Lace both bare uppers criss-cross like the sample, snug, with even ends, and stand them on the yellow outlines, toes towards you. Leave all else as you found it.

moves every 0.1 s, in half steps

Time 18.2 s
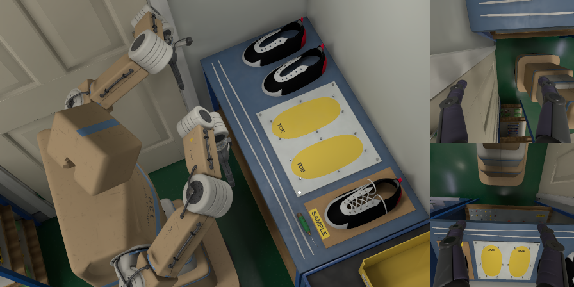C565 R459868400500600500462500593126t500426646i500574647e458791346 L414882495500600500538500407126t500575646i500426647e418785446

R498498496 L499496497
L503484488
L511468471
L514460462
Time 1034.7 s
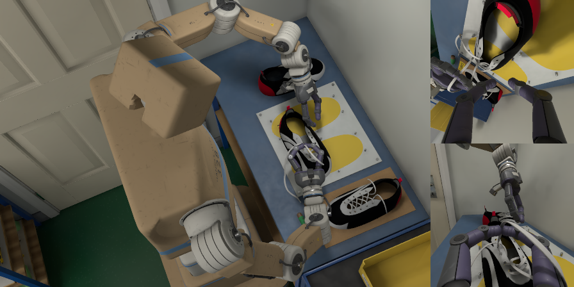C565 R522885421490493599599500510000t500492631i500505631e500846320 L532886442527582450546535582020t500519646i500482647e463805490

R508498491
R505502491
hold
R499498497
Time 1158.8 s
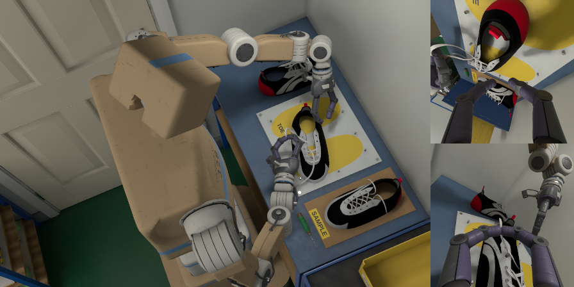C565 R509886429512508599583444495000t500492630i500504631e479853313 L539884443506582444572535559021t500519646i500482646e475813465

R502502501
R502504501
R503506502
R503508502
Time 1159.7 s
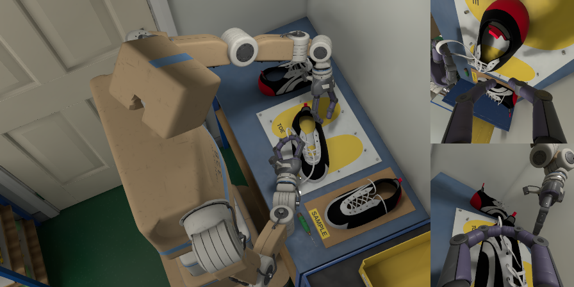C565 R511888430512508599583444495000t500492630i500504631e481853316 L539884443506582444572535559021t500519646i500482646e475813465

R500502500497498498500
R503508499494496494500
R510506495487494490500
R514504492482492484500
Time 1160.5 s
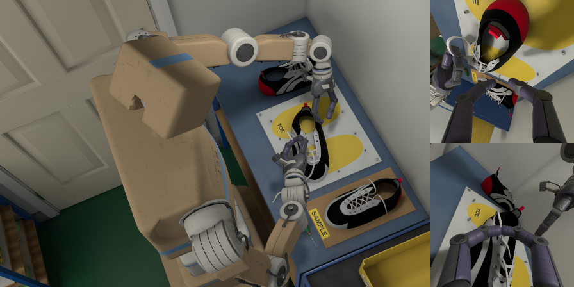C565 R515892429505532595569430520000t500492630i500504631e489851314 L539884443506582444572535559021t500519646i500482646e475813465

R502506501471488475500
R503508499470488477500
R502514501471488478500
R502518501474488477500
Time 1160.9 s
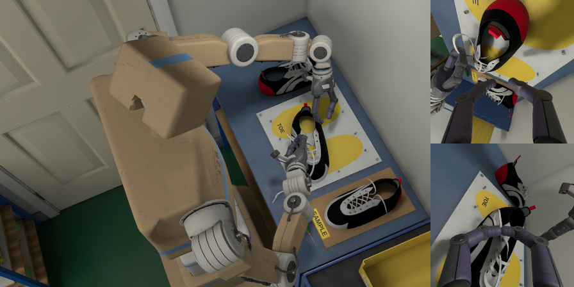C565 R515896429504550587554426540000t500492630i500504631e496848315 L539884443506582444572535559021t500519646i500482646e475813465

R497514501482492484500
R498504499489496491500
R498500499
hold
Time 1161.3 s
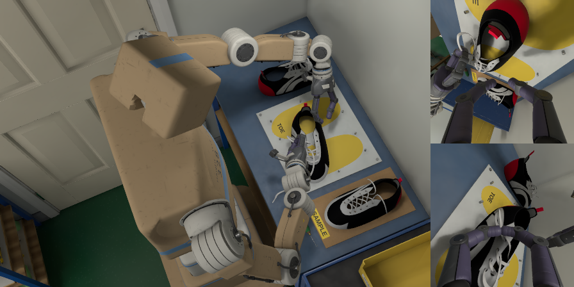C565 R515898429504556583548426547000t500492630i500504631e498847317 L539884443506582444572535559021t500519646i500482646e475813465

hold
hold
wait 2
L496496502501502498500
L503494514510506492500
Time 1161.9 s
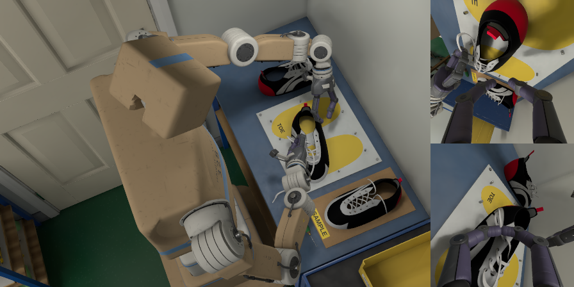C565 R516898429504556583549426547000t500492630i500504631e498847317 L539884443506583444573534559021t500519646i500482646e475813465

L511492528519512484500
L521488543529518476500
L529480553535528470500
L535472554541538464500e504488505
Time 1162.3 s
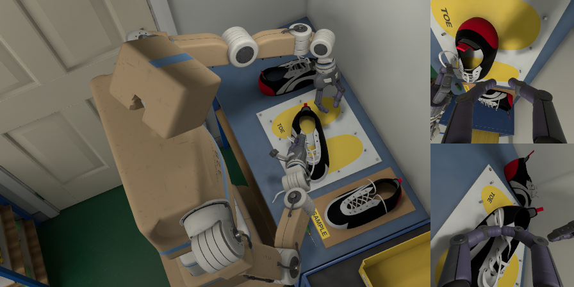C565 R516898429504556583549426547000t500492630i500504631e498847317 L546882453515591461586508550021t500519646i500482646e475812465

L540464553548550459500e506484506
L539458540552560461500e505488503
L535456524552568464500e503490502
L526458504553578467500e502492504
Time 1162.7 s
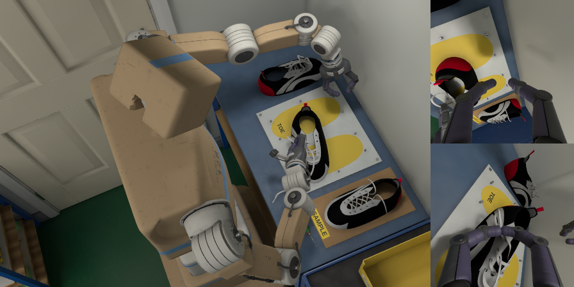C565 R516898429504556583549426547000t500492630i500504631e498847317 L554876461527595482596474512021t500519646i500482646e475810466

L511468486551582475500e502490504
L496482472547584484500e503492502
L481496465544584494500e504492500
L467510466538578502500e503494499
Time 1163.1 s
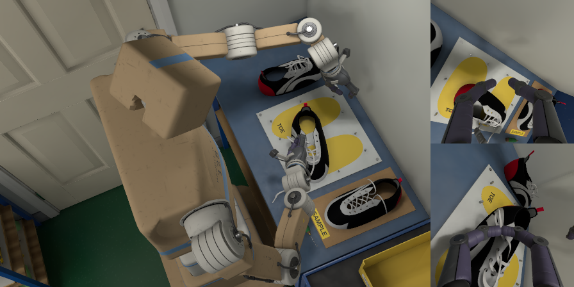C565 R516898429504556583549426547000t500492630i500504631e498847317 L554872456534594497575471441021t500519646i500482646e475810467

L459518468534572506500e502494501
L455522475527562509500e502494501
L454522483522548511500e502496501
L462518489514534511500e501496498
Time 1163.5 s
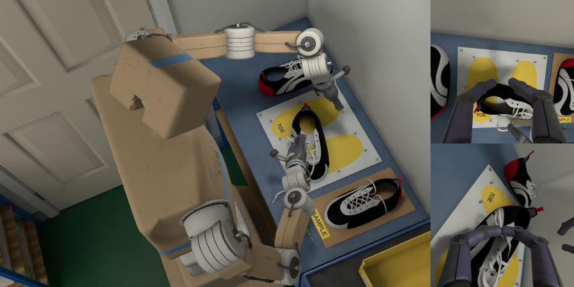C565 R516898429504556583549426547000t500492630i500504631e498847317 L545877452528596503545489412021t500519646i500482646e475810468

L473512495509522508500e504496498
L486504496504510505500
hold
hold
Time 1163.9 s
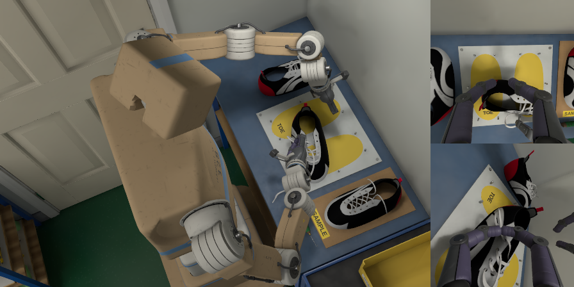C565 R516898429504556583549426547000t500492630i500504631e498847317 L543879452526597504539493408021t500519646i500482646e475810468

L496496500
hold
L498496499498500499500
L505492496498500496500
L517486492496502491500e503486507
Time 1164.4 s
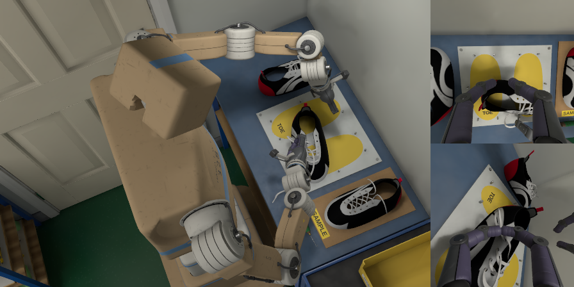C565 R516898429504556583549426547000t500492630i500504631e498847317 L544879451526596503539492408021t500519646i500482646e475810468

L527482486492502486500e503476514
L532480482490504482500e502472520
L531480477485508482500e503468523
L524482472482514484500e500466526
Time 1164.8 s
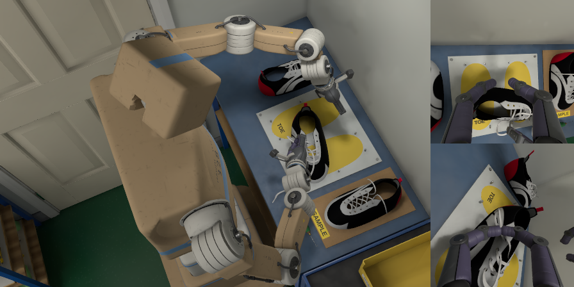C565 R516898429504556583549426547000t500492630i500504631e498847317 L551875447537593495535481408021t500519646i500482646e475805472

L509488470480518487500e497464531
L490496470478522494500e494462534
L468506476476526502500e491460534
L447512484475526510500e490462531
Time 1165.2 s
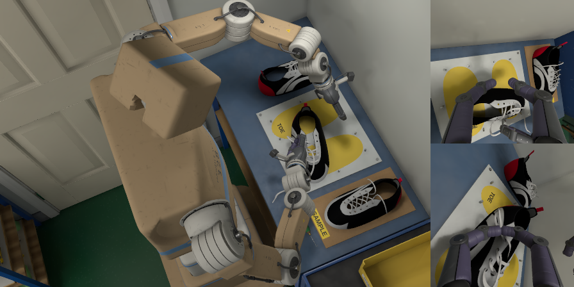C565 R516898429504556583549426547000t500492630i500504631e498847317 L550875441538589476520466408021t500519646i500482646e474797479

L429516494475524518500e488464530
L422516501479520520500e491468527
L422514509482518522500e487472520
L433508510486512519500e493480515
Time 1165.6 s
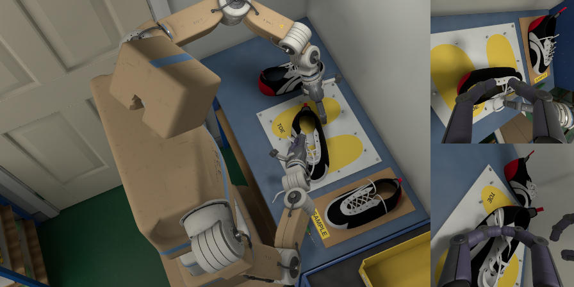C565 R516898429504556583549426547000t500492630i500504631e498847317 L537878441524588460512456411021t500519646i500482646e472790485

L448504508491508515500e495484509
L469500505495504509500
hold
hold
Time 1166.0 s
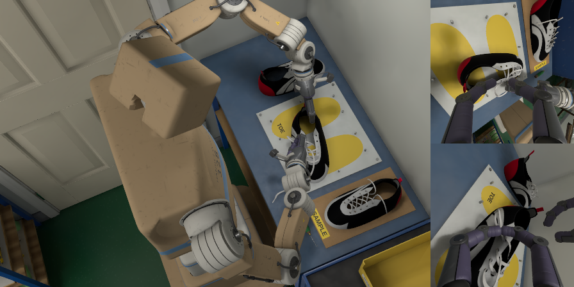C565 R515898429504556583549426547000t500492630i500504631e498847317 L528879443514587453512452413021t500519646i500482646e470787487

hold
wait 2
L499498497
L501500498
hold
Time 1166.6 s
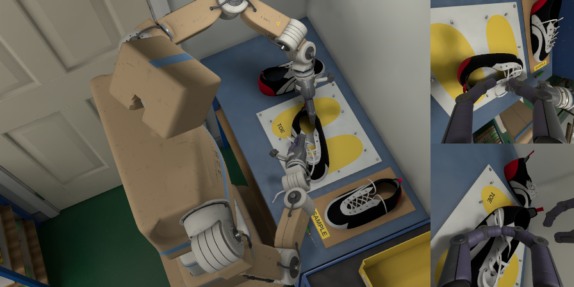C565 R516898429504556583549426547000t500492630i500504631e498847317 L528880442514587453512452413021t500519646i500482646e471788487

hold
hold
L495510492513498513500t500498499i500503499
L493524484525498525500t500490497i500514495
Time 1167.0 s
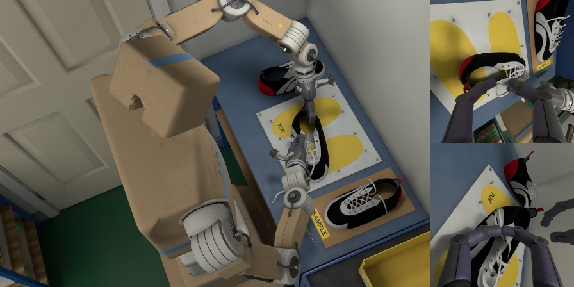C565 R515898429504556583548426547000t500492630i500504631e498847317 L528882442509590458515457411018t500518645i500483646e472788485

L493534477533496530500t500496499i500506498
L492538479533496530500t500488496i500517493
L493538484522500518500t500504502i500494503
L495534490506504506500
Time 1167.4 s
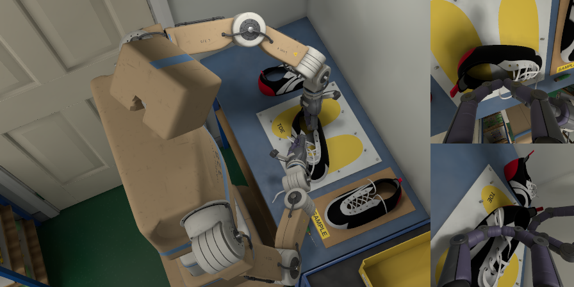C565 R516898429504555583549426547000t500492630i500504631e498847317 L527890439494597475521477405003t500512644i500492644e481791464

L494534499493506496500
L496532500486506492500
L496526495484502492500
L497518489483498494500
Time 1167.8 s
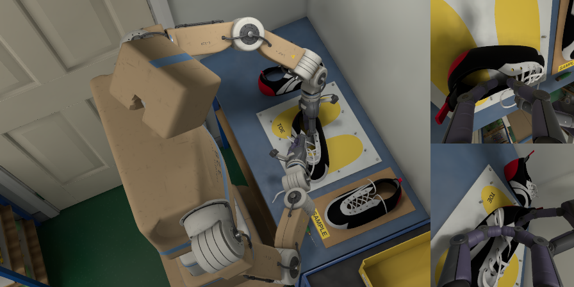C565 R516898429504556583549426547000t500492630i500504631e498847317 L526897438497594466518467407015t500516646i500485646e480797465

L499510483480496497500
L498504480480494502500
L497500477479492504500
L500498477482490503500
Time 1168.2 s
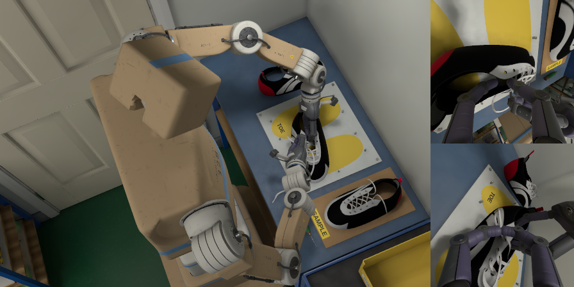C565 R516898429504556583549426547000t500492630i500504631e498847317 L527898433497588453523455414015t500516646i500484646e479802466

L498500480487492502500
L498500480492496502500
L497502482496498500500
L497504482
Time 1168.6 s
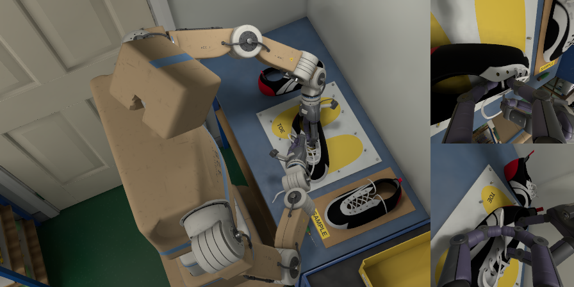C565 R516898429504556583549426547000t500492630i500504631e498847317 L527899429498586448525451417015t500516646i500484646e478805464

L498502487
L498500492
hold
hold
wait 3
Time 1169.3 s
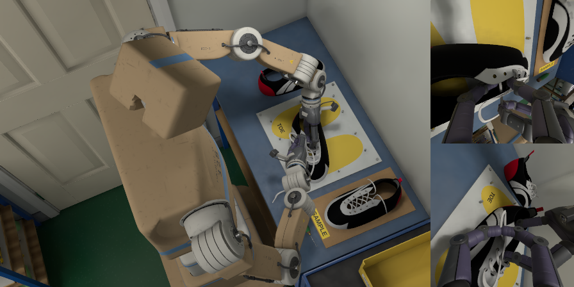C565 R516898429504556583549426547000t500492630i500504631e498847317 L527900428498586448525450417015t500516646i500484646e478806463

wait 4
Lt500495500i500504500
L494496499
Lt500495500i500505500
Lt500495500i500505500
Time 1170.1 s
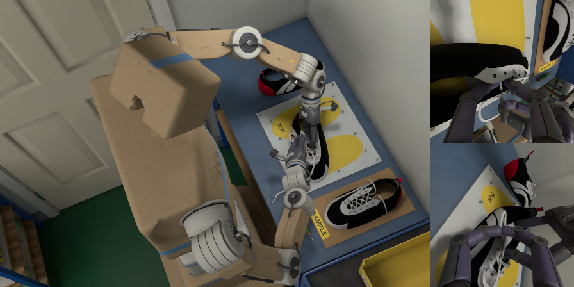C565 R516898429504556583549426547000t500492630i500504631e498847317 L527899428498586448525450417006t500511646i500489646e478806463

Lt500495500i500505500
Lt500495500i500505500
Lt500495500i500505500
Lt500494500i500506500
Lt500493499i500507499
Lt500494497i500508496
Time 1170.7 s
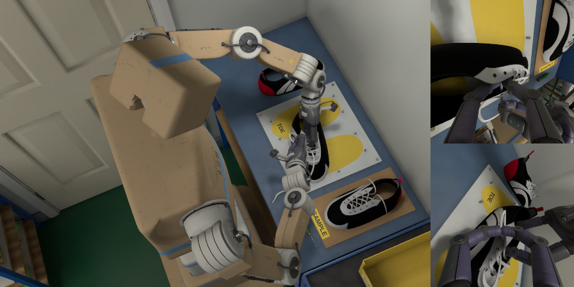C565 R516898429504556583549426547000t500492630i500504631e498847317 L527899428498586448525450417000t500507648i500491649e478806463

L497496501t500485492i500522489
Lt500477487i500532481
Lt500476486i500535478
Li500532479
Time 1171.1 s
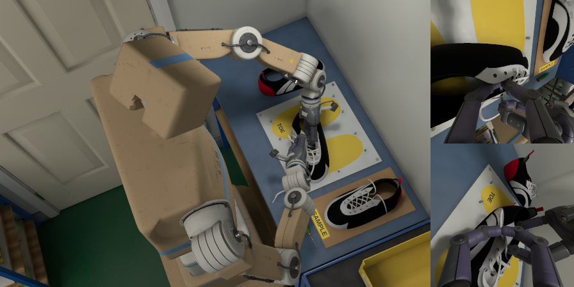C565 R516898429504556583549426547000t500492630i500504631e498847317 L527899428498586448525451417000t500503646i500493647e478806463

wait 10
L498498499
hold
hold
hold
hold
hold
hold
hold
hold
Rt500505497i500492495
Rt500499498i500500497
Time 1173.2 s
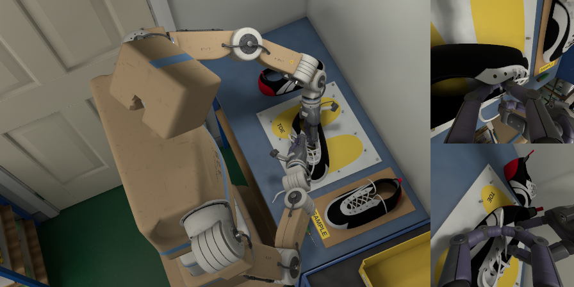C565 R516898429504556583549426547000t500492631i500504631e498847317 L527900428498586448525451417000t500503646i500493647e478806463

Rt500493500i500509499
Rt500492500i500512499
Rt500493500i500511499
Ri500507500
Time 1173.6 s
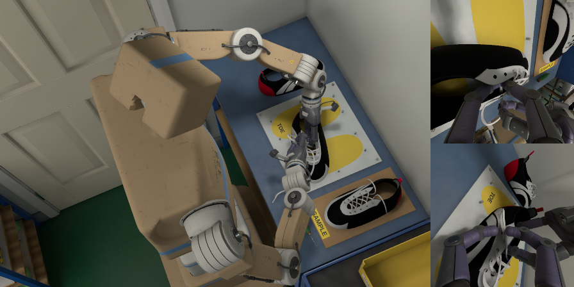C565 R515898429504556583549426547013t500484630i500514630e498847317 L528900428498586448525451417000t500503646i500493647e478806463

Rt500499500i500502501
hold
R499496497i500499500
R498496496
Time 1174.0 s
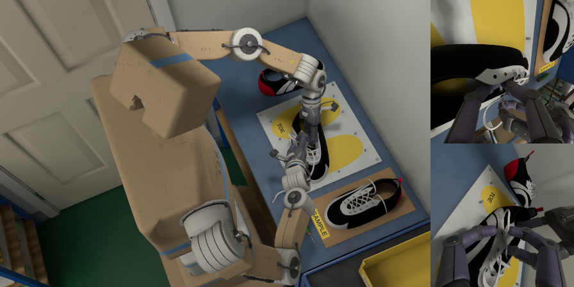C565 R516898429504556583549426547016t500483630i500516631e498847317 L527900428498586448525451417000t500503646i500493647e478806462

R496492491
R496486484
R496482476502504504500
R494478471506512513500
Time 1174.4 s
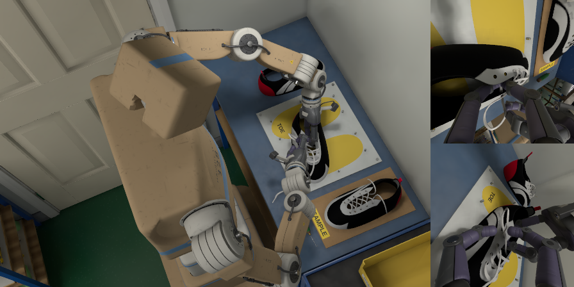C565 R515895426505555583550426546016t500483630i500516630e498847313 L527900428498586448525450417000t500503646i500493647e478806463

R496476465510528525500t500491500i500509500
R500474462518546539500
R504474463524556550500
R512480465524556550500
